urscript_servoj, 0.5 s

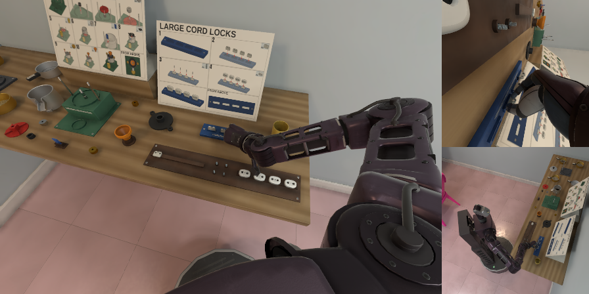R joints 70 65 -112 120 -14 -51 41, 490 -239 28, 62 -47 -63, 62 79 2, 6, tips 12 25 104, 13 51 105, 6 37 57, -8 35 50, -18 34 46. Torso joints 639. Base. Head -22 54. Camera 118 -30 550, 54 -22 -81, -38 -93 0
servoj([1.2138, 1.1265, -1.9474, 2.1031, -0.2521, -0.8968, 0.7137])
rq_move(236)
set_thumb([0.012, 0.025, 0.104])
set_index([0.013, 0.051, 0.105])
set_middle([0.006, 0.037, 0.057])
set_ring([-0.008, 0.035, 0.050])
set_little([-0.018, 0.034, 0.046])
set_torso([0.639])
set_base([0.000, 0.000, 0.0000])
set_head([-0.3887, 0.9506])

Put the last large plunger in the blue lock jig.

rq_move(194)
set_thumb([0.012, 0.017, 0.104])
set_index([0.012, 0.062, 0.105])
set_middle([0.005, 0.036, 0.061])
set_ring([-0.008, 0.035, 0.055])
set_little([-0.018, 0.034, 0.047])
